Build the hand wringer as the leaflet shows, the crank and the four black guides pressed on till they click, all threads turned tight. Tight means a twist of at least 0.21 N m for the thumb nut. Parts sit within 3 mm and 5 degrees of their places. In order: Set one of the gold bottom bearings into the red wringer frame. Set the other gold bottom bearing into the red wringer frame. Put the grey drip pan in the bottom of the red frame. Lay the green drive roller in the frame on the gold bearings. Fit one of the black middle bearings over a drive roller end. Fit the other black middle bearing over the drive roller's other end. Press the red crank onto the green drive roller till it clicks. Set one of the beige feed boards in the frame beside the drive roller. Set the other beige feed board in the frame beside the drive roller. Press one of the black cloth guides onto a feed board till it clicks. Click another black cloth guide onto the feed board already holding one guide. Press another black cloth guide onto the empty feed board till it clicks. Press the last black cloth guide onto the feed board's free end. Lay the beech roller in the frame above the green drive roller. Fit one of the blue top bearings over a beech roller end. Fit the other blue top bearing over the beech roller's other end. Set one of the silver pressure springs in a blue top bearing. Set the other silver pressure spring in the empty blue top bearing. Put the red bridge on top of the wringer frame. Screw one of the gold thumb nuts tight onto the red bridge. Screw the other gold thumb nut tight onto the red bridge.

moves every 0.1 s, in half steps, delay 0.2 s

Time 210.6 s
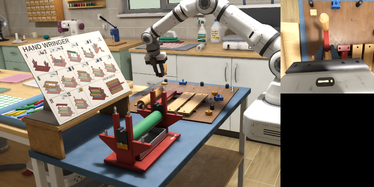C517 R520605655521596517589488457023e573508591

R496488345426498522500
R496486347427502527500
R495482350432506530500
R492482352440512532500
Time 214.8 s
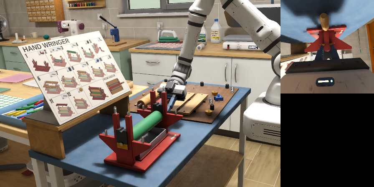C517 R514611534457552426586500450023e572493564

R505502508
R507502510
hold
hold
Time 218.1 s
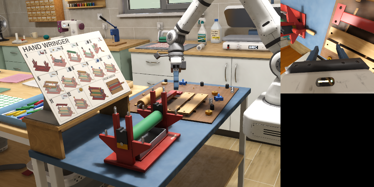C517 R533602582495592461501539592060e591482568

R525514567534414516500
R529518577534414511500
R530526583533416507500
R531544585527434504500
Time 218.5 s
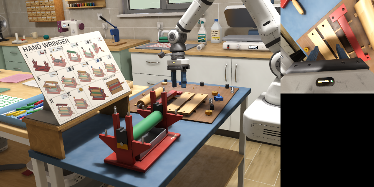C517 R538605596499599483442513581060e593481568

R527560578517454501500
R520564552509476499500
R508554523
R502532503
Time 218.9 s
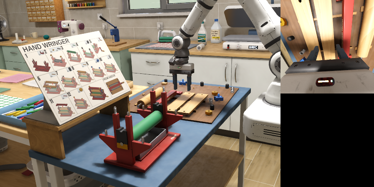C517 R543614612500600498414501550060e592483573

hold
hold
hold
R501514497
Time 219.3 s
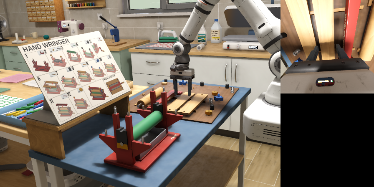C517 R544620613500600499413501549060e588487577

R501530497501500502500
R502536499
R500528500
R500516500
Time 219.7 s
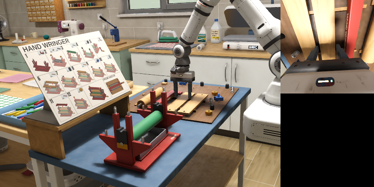C517 R544624613500600500413500549060e587488578

hold
hold
R500498500500500500460
R500498500500500500460
R500500500500500500460
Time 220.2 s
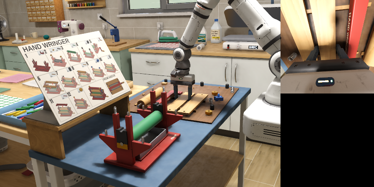C517 R544627613500600500413500549060e585490580

hold
R502500499500500500490
R500500500500500500490
R500500500500500500490
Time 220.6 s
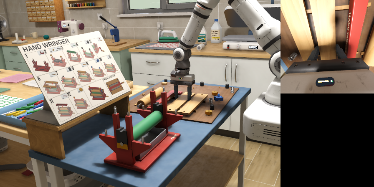C517 R544627613500600500413500549055e585490580

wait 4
R500476500
R498450497
R489422483
R476410468
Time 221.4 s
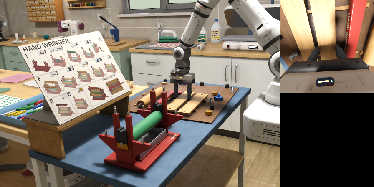C517 R544624613500600500413500549055e586490579

R455412446
R439424425
R426442410
R420456404
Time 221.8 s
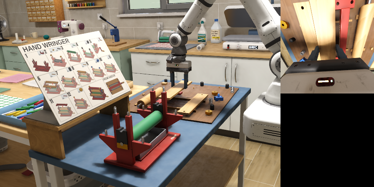C517 R537607605500600500413500549055e592482570

R419466402498502501500
R418472401
R418476401
R415478400
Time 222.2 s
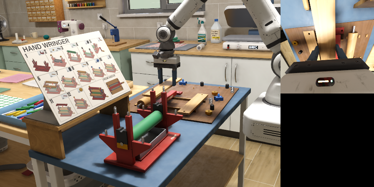C517 R521598585500600500413500550055e590480559

R415476400
R417476399500502500500
R418476401
R418476401
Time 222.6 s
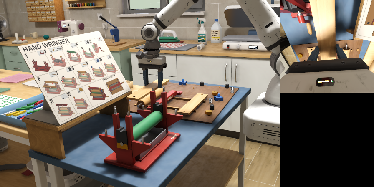C517 R504593565500600500413500550055e583482551

R418478401
R423482397
R430494390
R444508389
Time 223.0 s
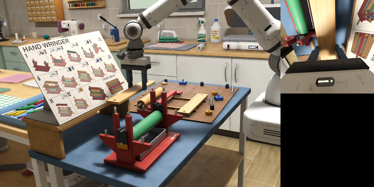C517 R488589544500600501414500551055e573488542

R475534399
R504552418
R524554446
R528544470
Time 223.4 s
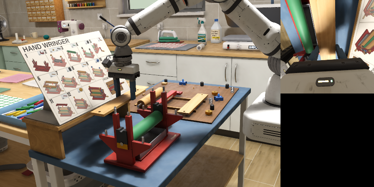C517 R479593522500600501414500551055e565496532

R518524488
R508508497
hold
hold
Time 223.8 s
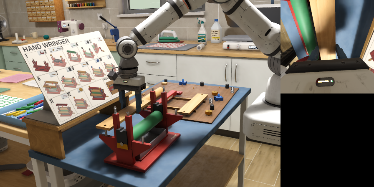C517 R483600516500600501414500551055e565496529

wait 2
R500500500
R500506500
R500510500499500498500
R500512500
R500510500
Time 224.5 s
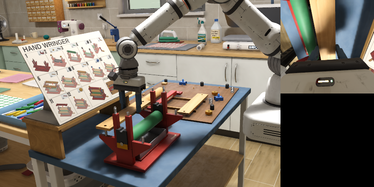C517 R484601517500600501414500551055e565497529

R500512500
R500512500
R500512500
R500510500
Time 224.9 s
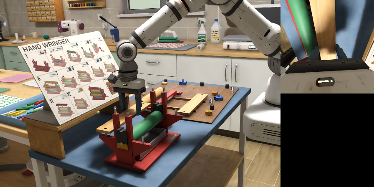C517 R483604517501600500414501551055e564498528

R500510500
R500510500
R500510500
R500508500
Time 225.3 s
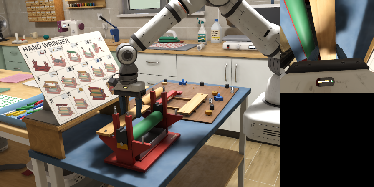C517 R483606517501600500414501551055e563499528

hold
R500502500
hold
R500500500500502500500
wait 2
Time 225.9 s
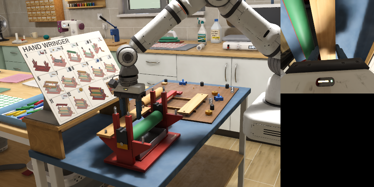C517 R483608517500600500414500551055e562499528

R500502500500502500510
hold
hold
R501500502500500500500
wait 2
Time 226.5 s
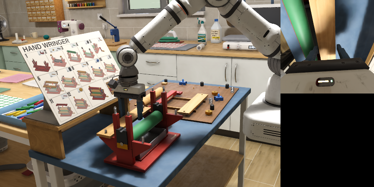C517 R483608517500600500414500551065e562500528

hold
R500474500
R502446503
R506416520
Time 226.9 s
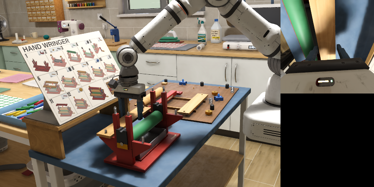C517 R484608517501600500414500551065e562499528

R511410543
R520432578
R530468607
R543500620
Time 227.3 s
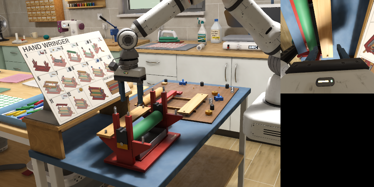C517 R485592523500600500414500551065e568493531

R554516615
R569522605
R580522601
R588522595500498500500
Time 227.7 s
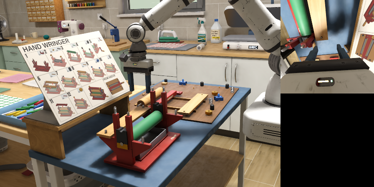C517 R494592546500600500414500551065e575487541

R592522590
R596522585
R599522581
R599522581
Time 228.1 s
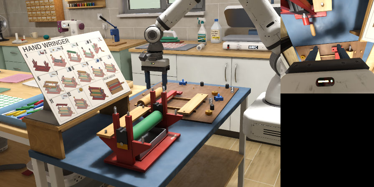C517 R512596566500600499413500550065e584481549

R599522581
R601522582502498499500
R600524580
R600528580
